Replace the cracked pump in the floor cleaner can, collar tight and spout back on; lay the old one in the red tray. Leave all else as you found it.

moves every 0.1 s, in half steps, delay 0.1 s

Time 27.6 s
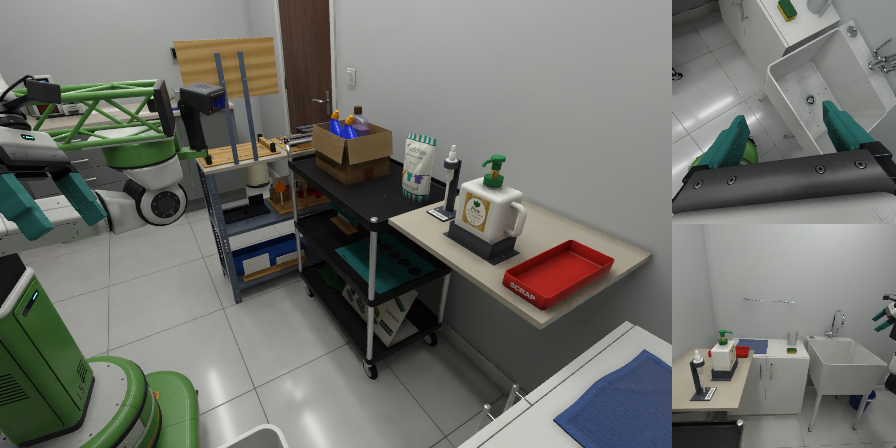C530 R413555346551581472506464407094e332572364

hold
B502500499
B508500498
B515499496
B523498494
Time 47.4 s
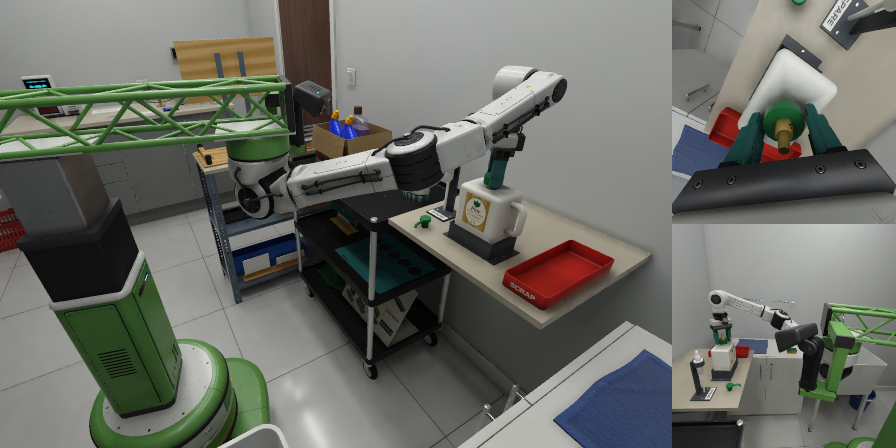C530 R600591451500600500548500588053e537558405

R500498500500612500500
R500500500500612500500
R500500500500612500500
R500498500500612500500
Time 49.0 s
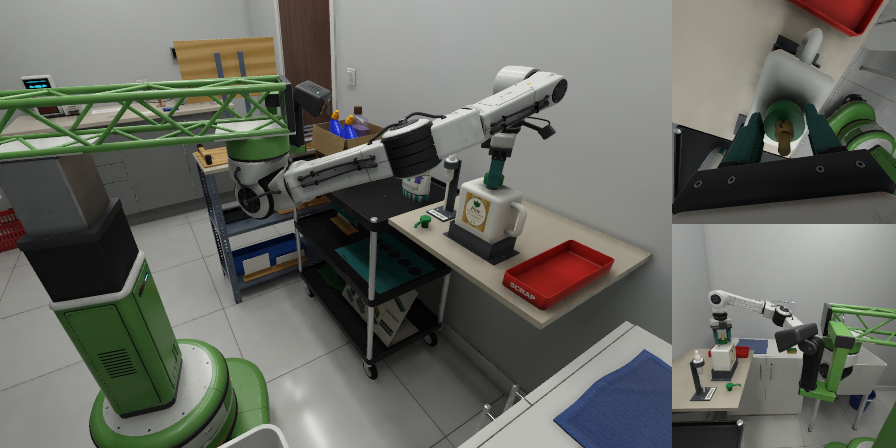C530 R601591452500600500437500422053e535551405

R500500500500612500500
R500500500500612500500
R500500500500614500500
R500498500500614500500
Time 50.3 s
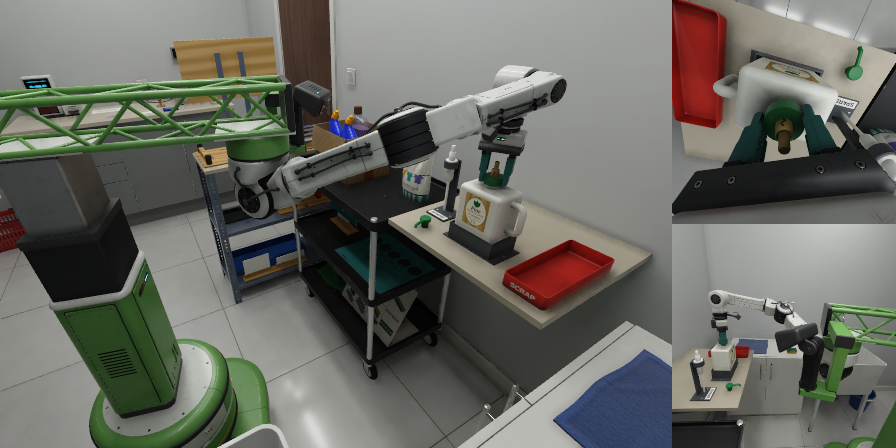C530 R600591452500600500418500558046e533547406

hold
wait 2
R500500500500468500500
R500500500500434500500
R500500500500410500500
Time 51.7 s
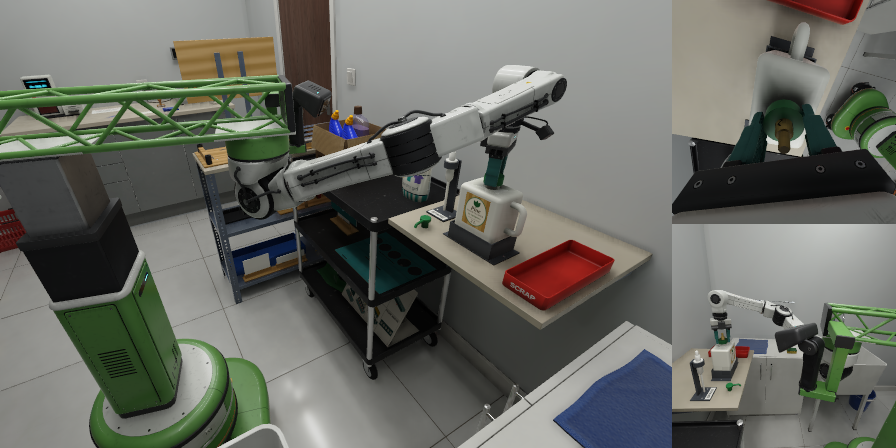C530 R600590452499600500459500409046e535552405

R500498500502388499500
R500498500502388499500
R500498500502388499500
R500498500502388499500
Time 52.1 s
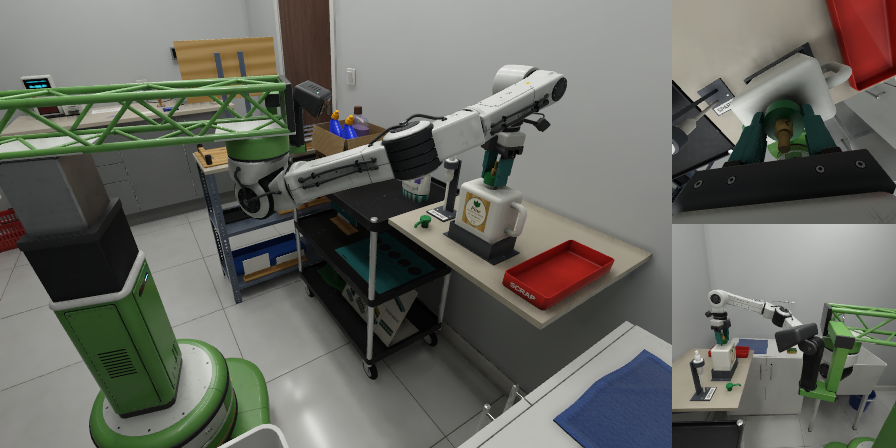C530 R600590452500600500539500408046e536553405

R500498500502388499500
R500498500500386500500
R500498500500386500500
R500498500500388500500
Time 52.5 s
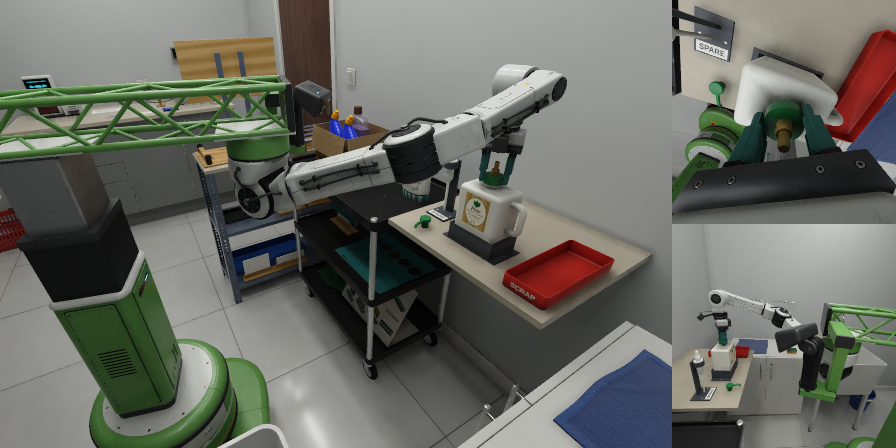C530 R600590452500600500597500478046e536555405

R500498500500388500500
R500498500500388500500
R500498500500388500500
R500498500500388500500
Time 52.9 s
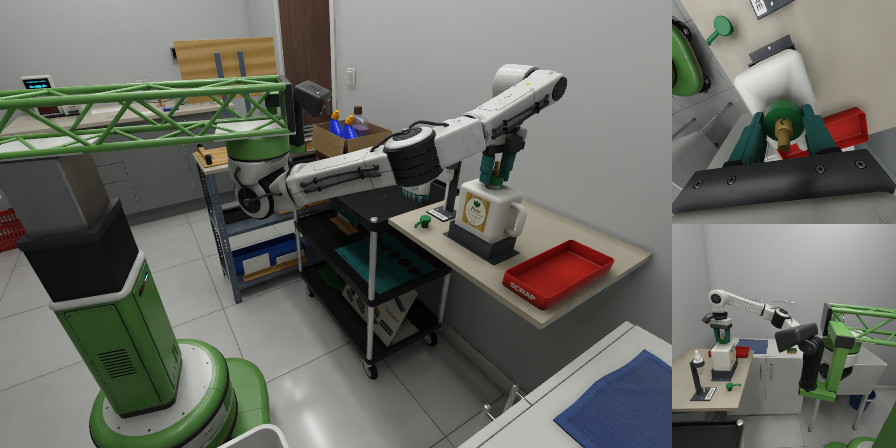C530 R600590452500600500582500557046e537556405

R500498500500388500500
R500498500500386500500
R500498500500392500510
R500498500500416500507
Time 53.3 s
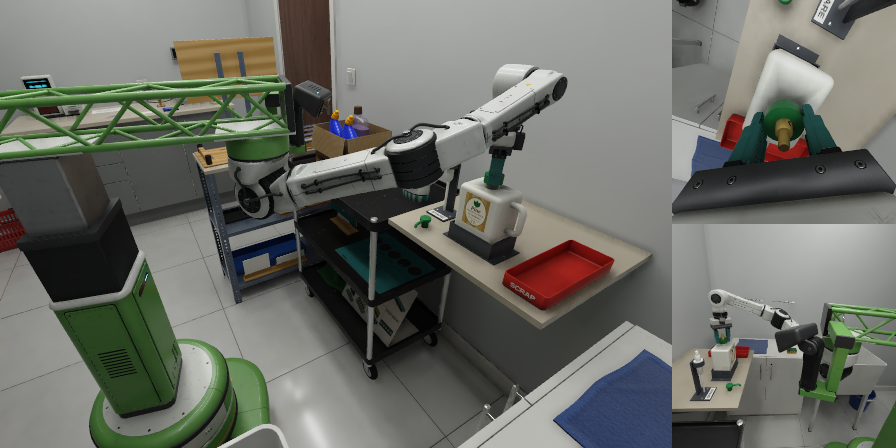C530 R600590452500600500524500597046e537557405

R500500500500442500500
R500500500500470500500
hold
hold
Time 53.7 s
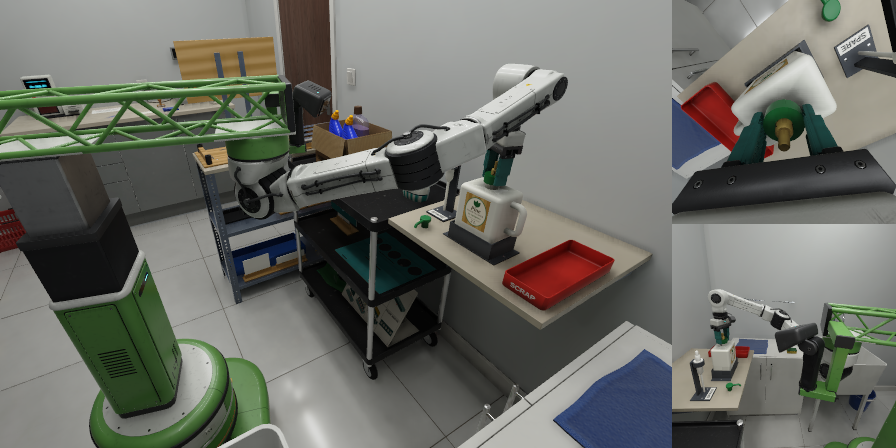C530 R601590452500600500488500599053e537558405

hold
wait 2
R500498500500532500500
R500498500500566500500
R500498500500592500500
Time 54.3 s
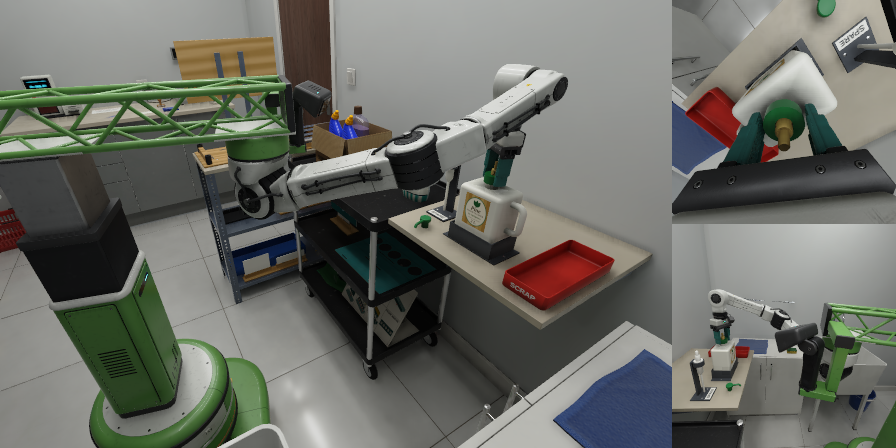C530 R601590452500600500512500599053e537557405

R500500500500604500500
R498500501500610500500
R498500501500612500500
R500498500500614500500
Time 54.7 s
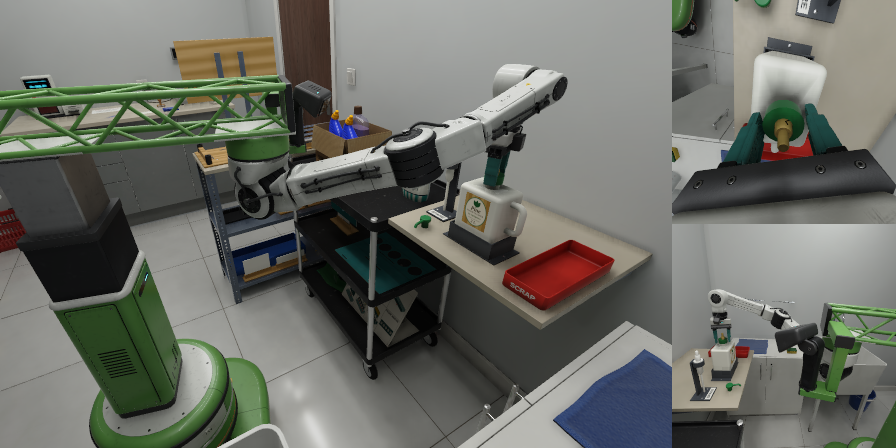C530 R600590452500600500579500561053e537556405

R499498498500614500500
R500498500500612500500
R500500500500612500500
R500500500500612500500
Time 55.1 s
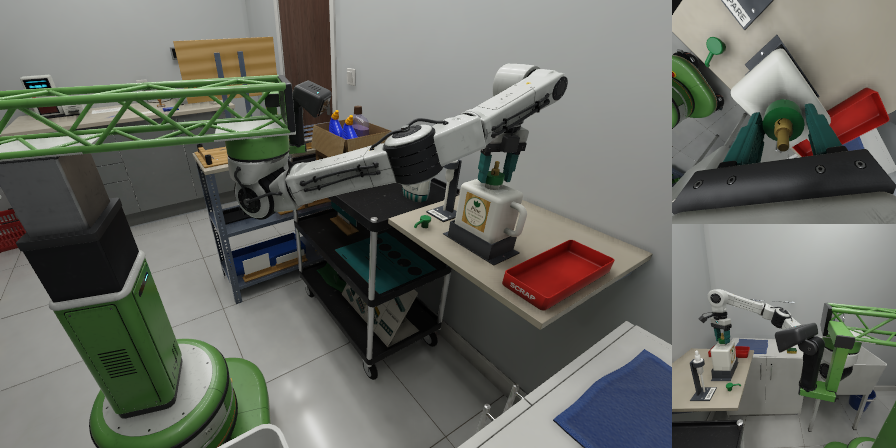C530 R601590452500600500598500482053e536554406

R499500498500612500500
R500498500500612500500
R498498501500612500500
R498500501500612500500
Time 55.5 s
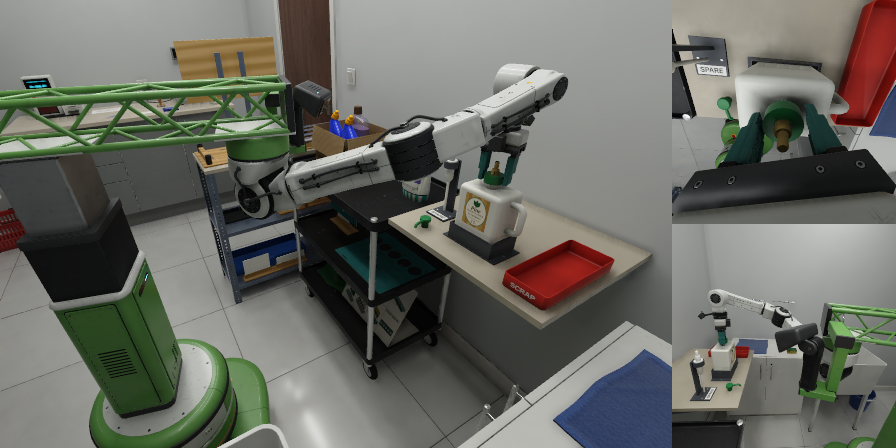C530 R600590452500600500544500410053e536553406

R500500500500612500500
R500498500500612500500
R500498500500612500500
R499500498500612500500
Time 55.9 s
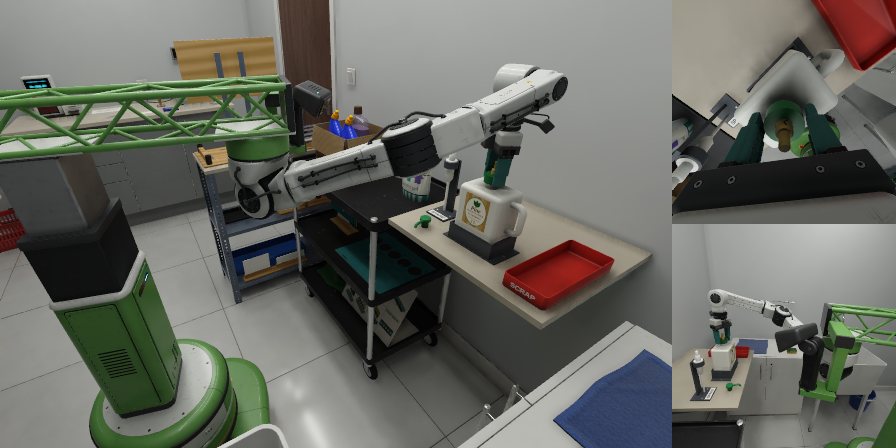C530 R601590452500600500464500407053e535551406

R500500500500614500500
R500498500500614500500
R498498501500612500500
R498500501500612500500
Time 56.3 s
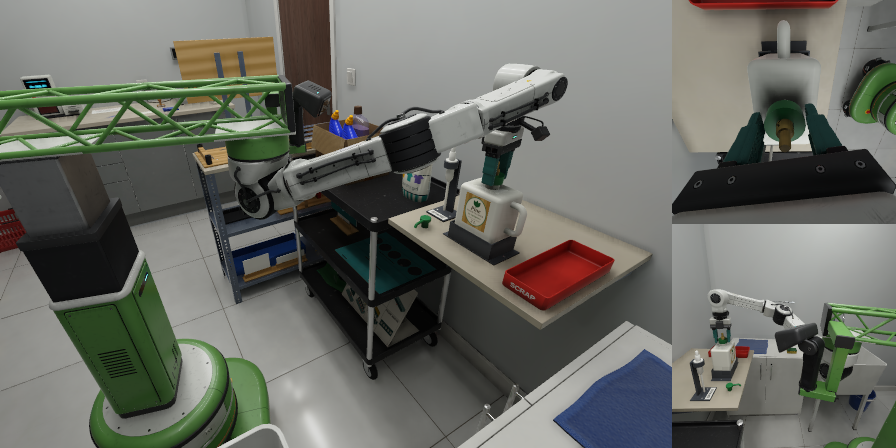C530 R600590452500600500411500455053e534549406

R500500500500612500500
R500500500500612500500
R500498500500608500460
R500498500500584500460e501498502
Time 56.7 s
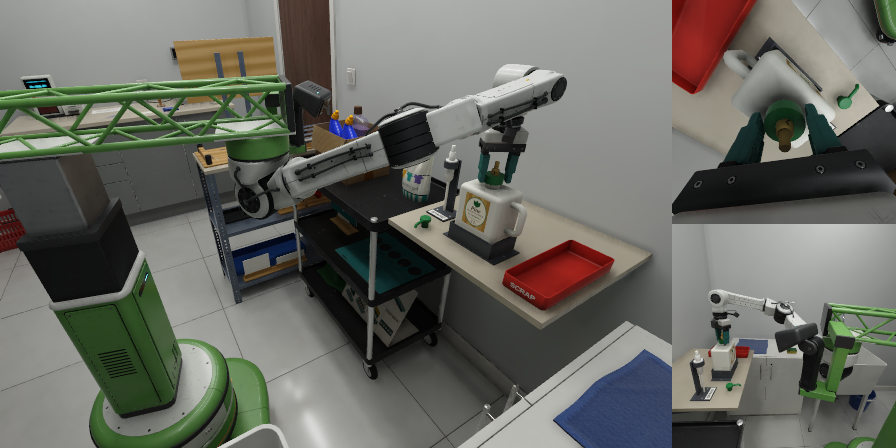C530 R601590452500600500406500534053e533546406

R500500500500556500460
R500500500501528502500
R498498501500510500500
R499498498500502500490
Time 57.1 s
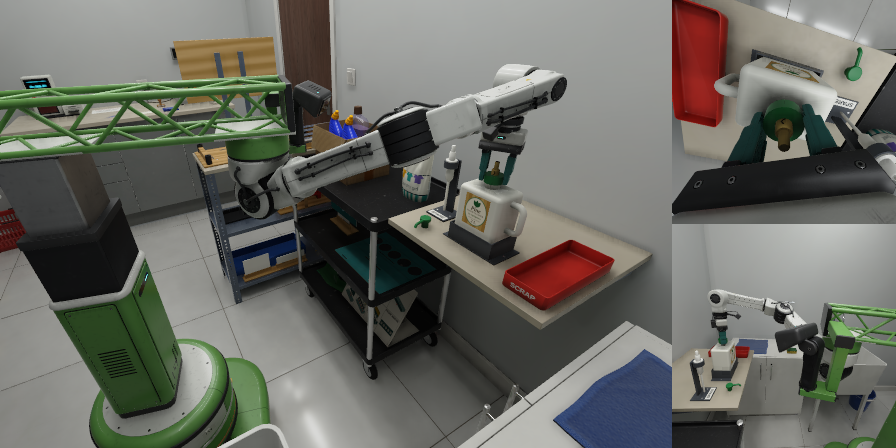C530 R601590452500600500418500558046e533547406

R499498498500500500490
R499498498500500500490
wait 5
R500498500500466500500
R500498500500432500500
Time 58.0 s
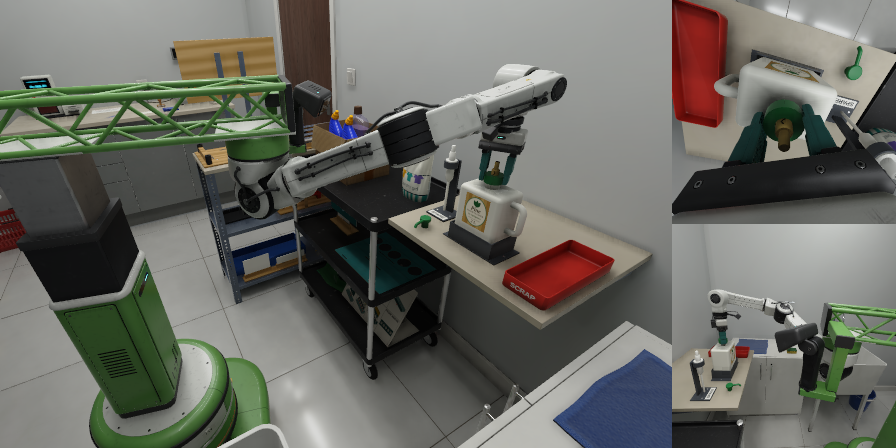C530 R601590452500600500414500550046e533547406

R500498500500408500500
R499498498500396500500
R499498498500390500500
R499498498500388500500
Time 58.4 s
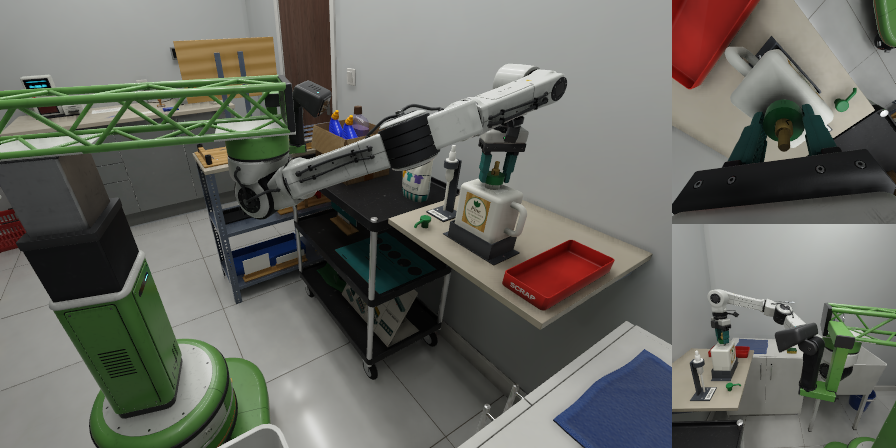C530 R600590452500600500401500489046e534549406

R500498500500388500500
R500498500500388500500
R500498500500386500500
R502498499500386500500
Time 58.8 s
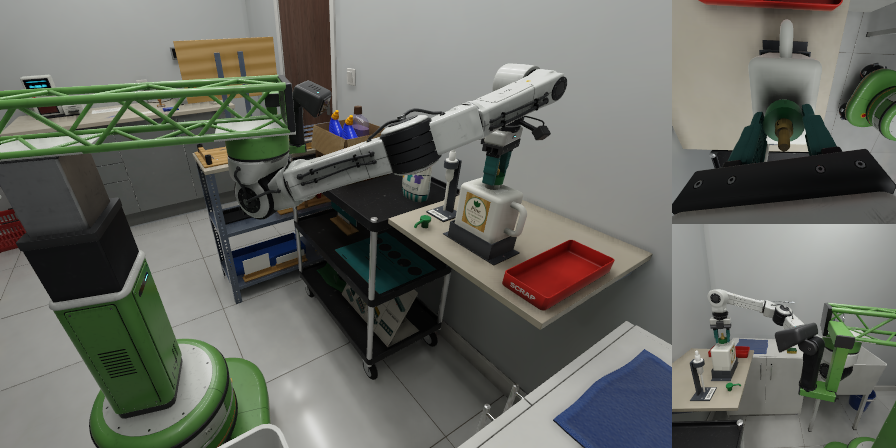C530 R600590452500600500441500419046e535551406

R502498499500388500500
R500498500502388499500
R500498500502388499500
R500498500500388500500
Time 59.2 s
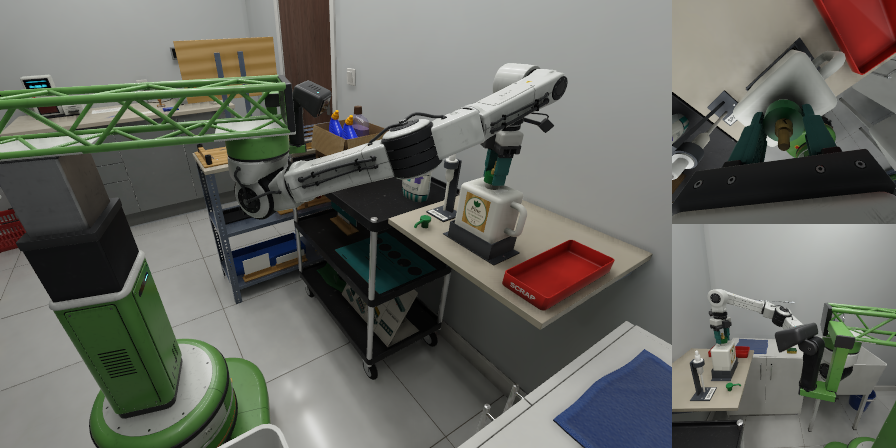C530 R600590452500600500520500402046e536553405

R500498500500388500500
R500498500502386499500
R500496500502386499500
R500496500500388500500
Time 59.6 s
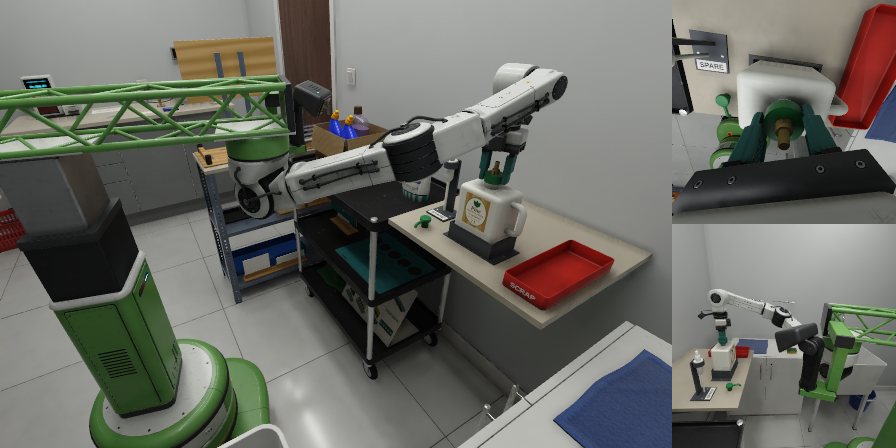C530 R600589451500600500591500458046e536554405

R500496500500388500500
R500496500500388500500
R500496500500388500500
R500496500500388500500
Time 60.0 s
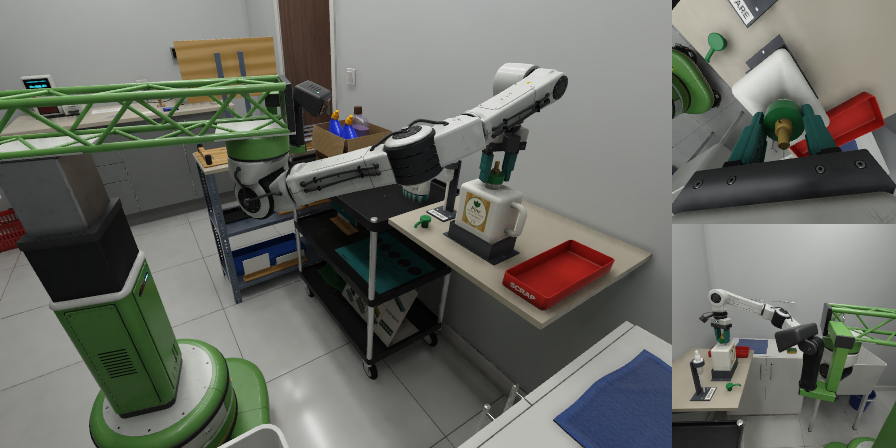C530 R600589451500600500596500529046e537556405

R500496500500386500500
R500496500500386500500
R500496500500388500500
R500496500500392500500
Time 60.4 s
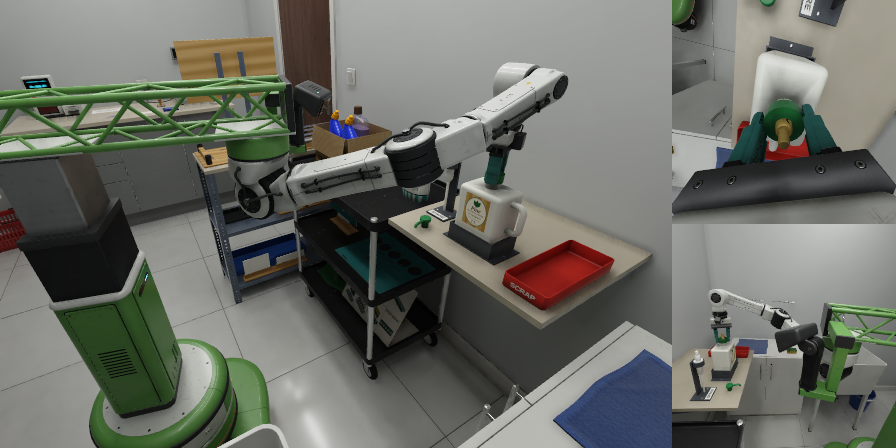C530 R601589452500600500534500594046e537557405

R498496501500416500500
R498500501500444500500
R500498500500470500500
R500494500
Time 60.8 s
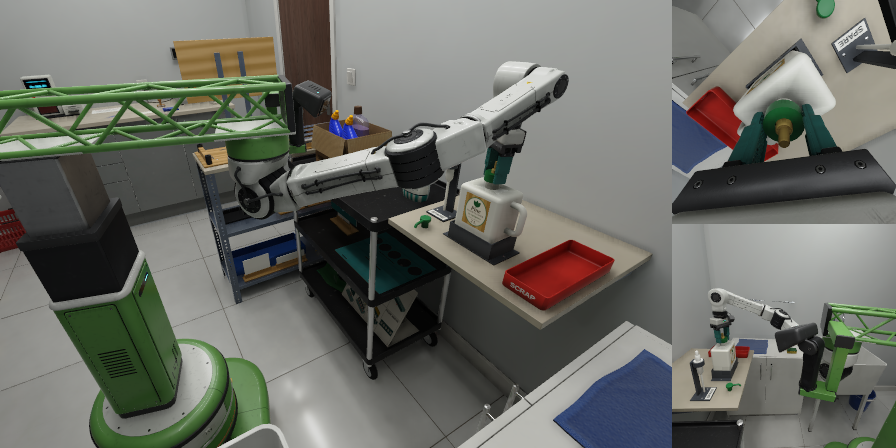C530 R601589452500600500490500599046e537557406

hold
hold
hold
R500480500
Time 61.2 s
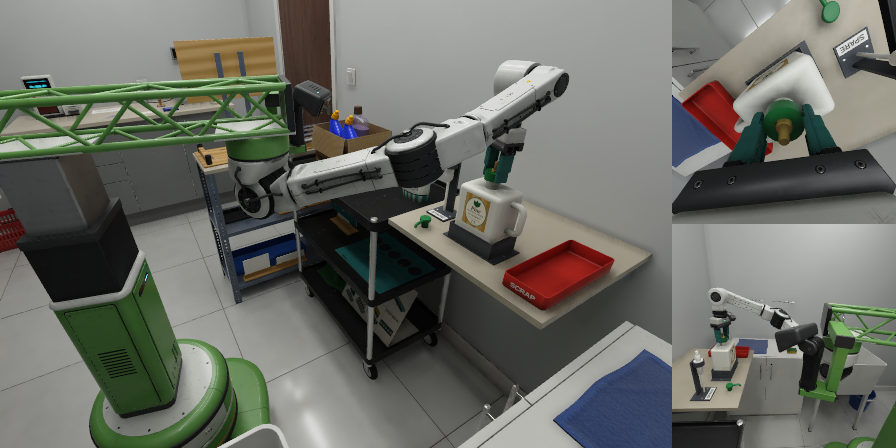C530 R601588452500600500488500599046e537557406

R500460500
R498436501
R497424505500502500500
R491430532500508500500
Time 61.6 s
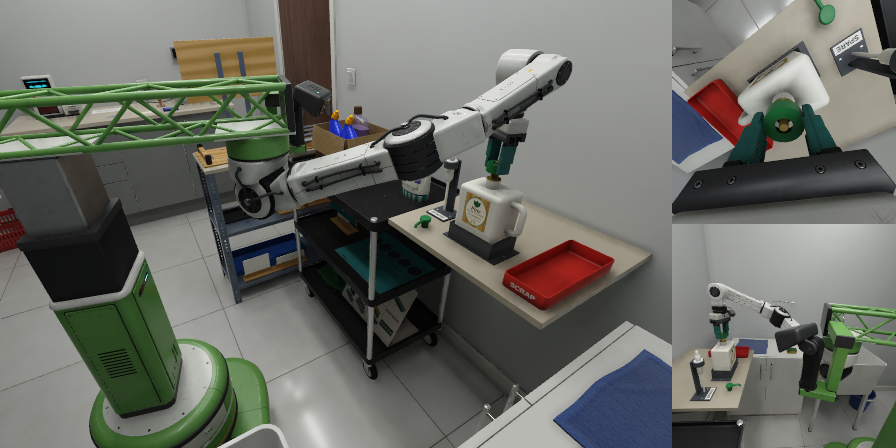C530 R601578452500600501488499599046e537550411

R481452562498518501500
R473478585498524501500
R470496596500528500500
R469506603500530500500
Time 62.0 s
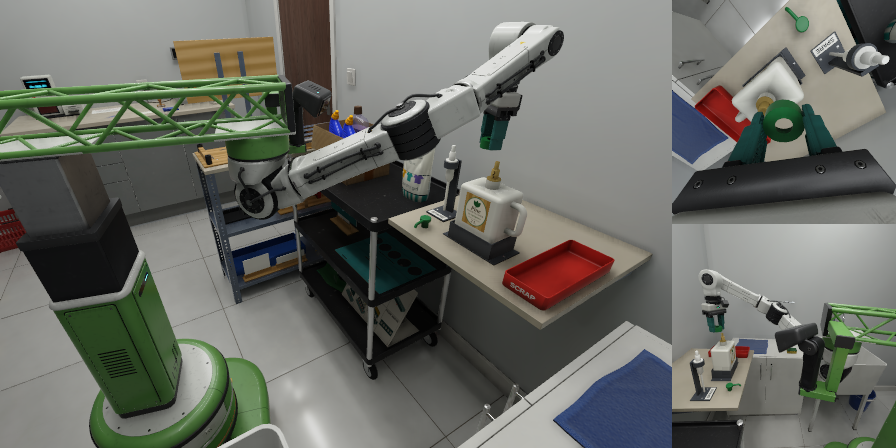C530 R596570466500600500502500600046e538546421

R469506603500528500500
R470506598502526499500
R472506589502526499500
R478504569500520500500
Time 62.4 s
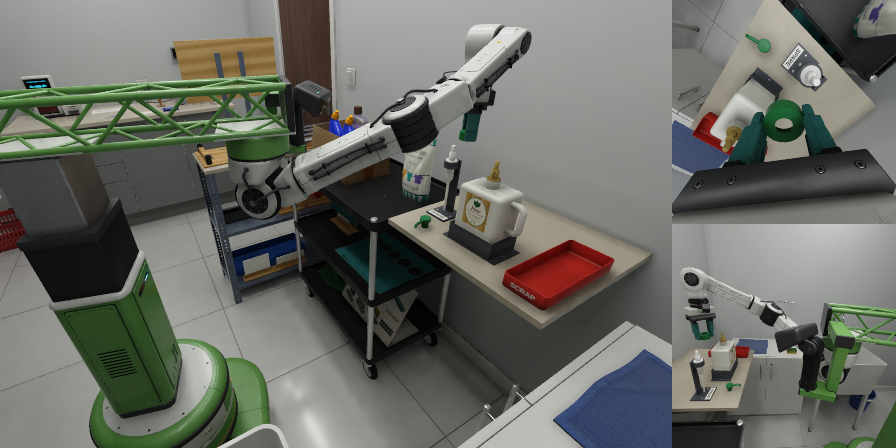C530 R590571487500600500523500597046e539546433

R485502548500514500500
R492500523
hold
hold
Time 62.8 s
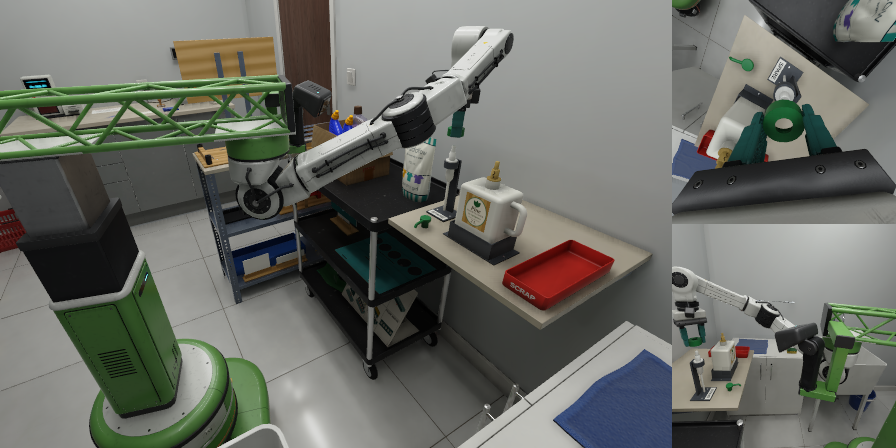C530 R587572496500600500531500595046e540546437

hold
hold
R500516500
R500534500
R502544499
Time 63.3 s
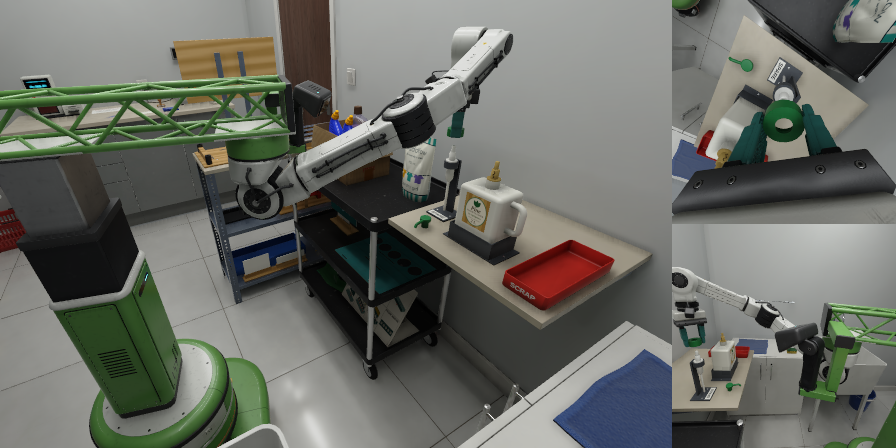C530 R587574496500600500531500595046e540548436

R500544500
R500544500
R499538498
R500534500
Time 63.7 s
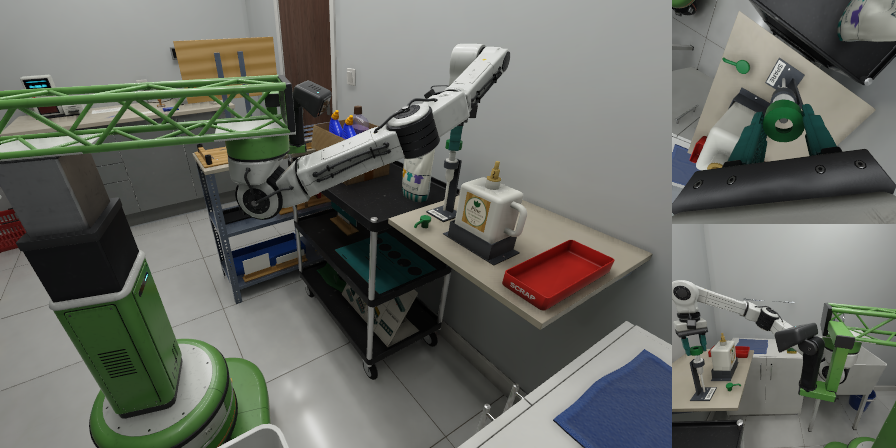C530 R587584496500600500531500595046e542553432

R500528500
R500526500
R500522500500500500512
R498512501
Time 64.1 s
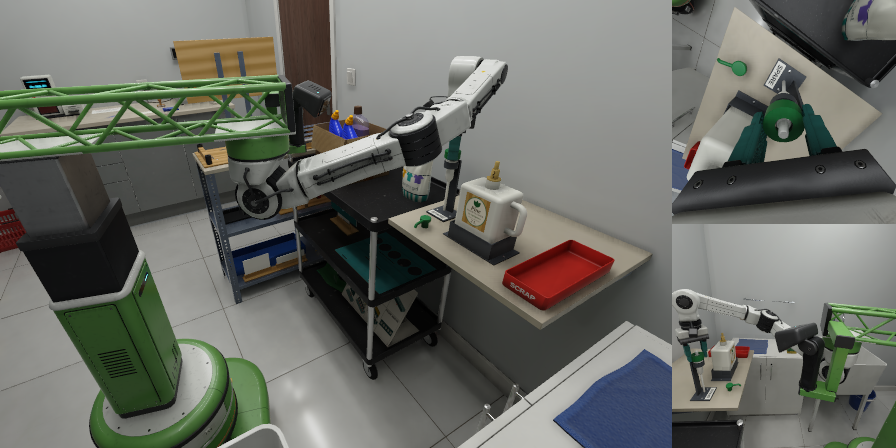C530 R588591496500600500531500595046e543556431

R498504501
hold
hold
hold
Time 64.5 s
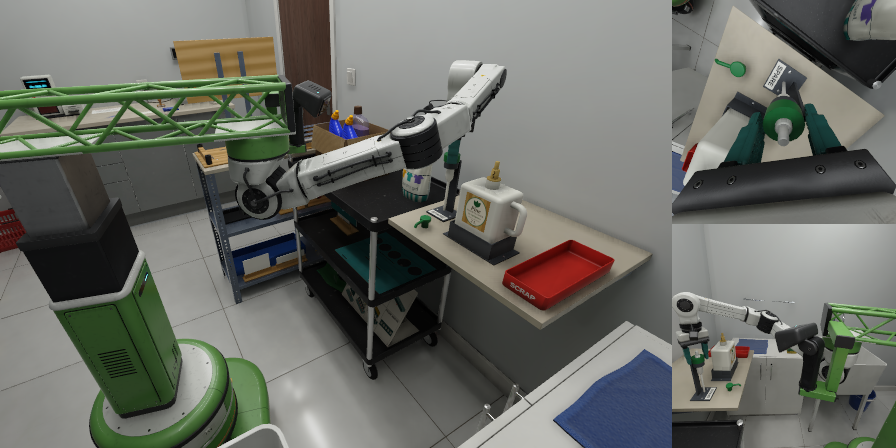C530 R587591496500600500531500595058e543556430

hold
hold
R499476498
R499450498
R499426496501506498500
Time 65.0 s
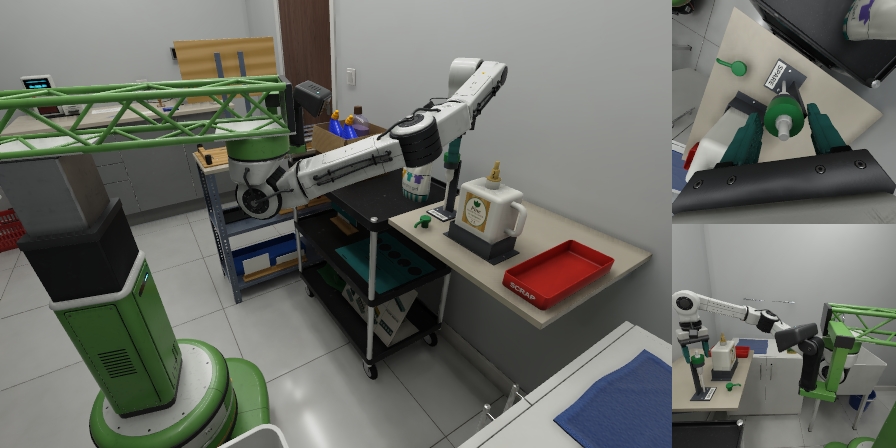C530 R587586496500600500531500595058e543554432

R504418491501516496482
R506434477503536489500
R509464466505554482500
R512486455508564479500
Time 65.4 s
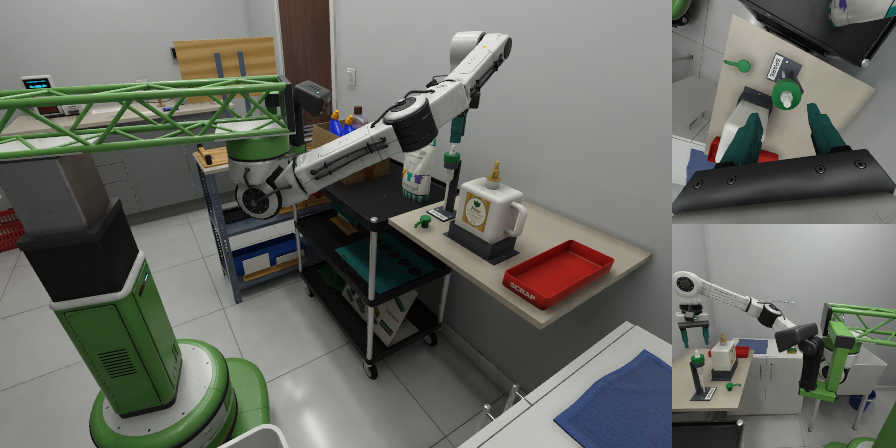C530 R589573491508600501553495584050e539546429

R512492457513564480500
R512496457515564481500
R511496457520564482500
R511496457522564483500
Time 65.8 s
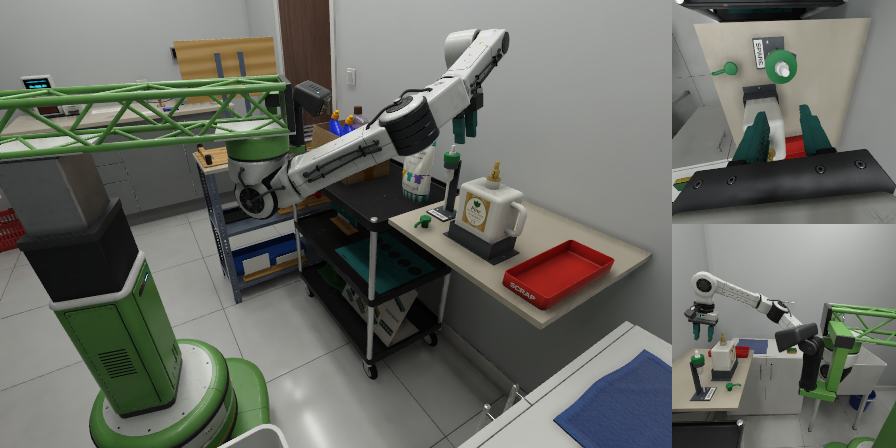C530 R591572482524597505584477549040e535544414

R511496457524562483500e482508439
R511496459528562483500e489526441
R513496459531562485500e487528441
R511496459534560488500
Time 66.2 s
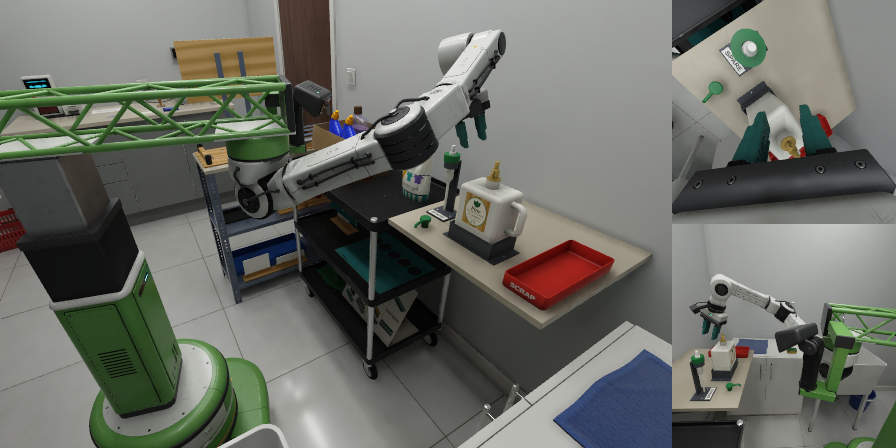C530 R594572473539592509592461501040e531548402

R509496460536558487500
R511496459538556489500
R511494459541554490500
R511496459545552491500
